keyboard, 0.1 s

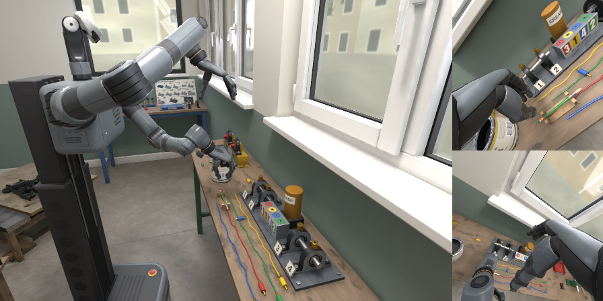R -37 172 962, 0 100 0, 100 0 4, 96, tips 17 -13 122, 29 106 123, 6 107 125, -18 107 121. L -19 525 997, 0 100 9, -99 1 -17, 21, tips 17 -28 124, 25 -65 125, 6 -65 125, -13 -40 67. Base. Camera 651, -1 38 93, 100 1 0

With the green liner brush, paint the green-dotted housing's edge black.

L> f15 s4 k1 q2
